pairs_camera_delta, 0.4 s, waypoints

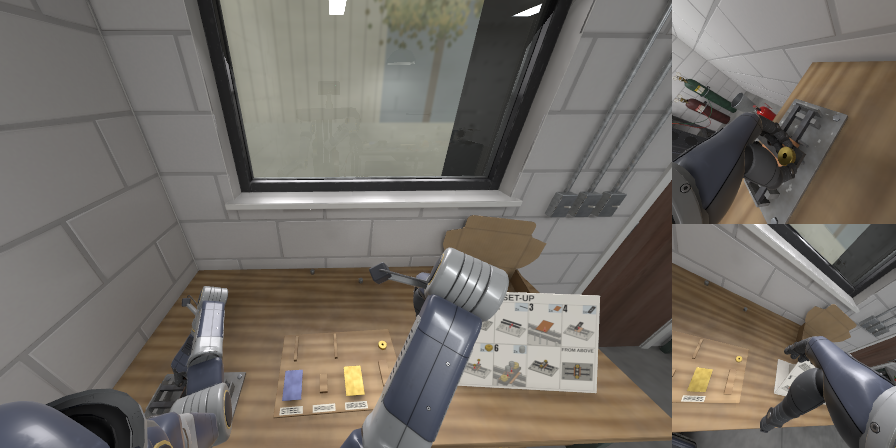R 175 192 470, 0 86 50, 31 -48 82, 96, tips 15 -12 123, 21 106 124, 4 106 125, -13 107 122, -28 104 102. L -424 443 675, -1 86 51, 44 -45 77, 23, tips 15 -27 124, 24 -64 126, 6 -66 125, -10 -40 63, -21 -39 56. Base. Camera 802, 0 -86 -51

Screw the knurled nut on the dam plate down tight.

R: position x=+0 y=+0 z=-1 rotation rx=+0.1 ry=+0.0 rz=+0.0 | L: position x=+0 y=+0 z=+0 rotation rx=-0.2 ry=+44.0 rz=+26.3 grip=-15 thumb thumb_x=+0 thumb_y=-11 thumb_z=-3 index index_x=-1 index_y=+6 index_z=-2 middle middle_x=+0 middle_y=+5 middle_z=-2 ring ring_x=+0 ring_y=+0 ring_z=-4 little little_x=+0 little_y=-1 little_z=-3
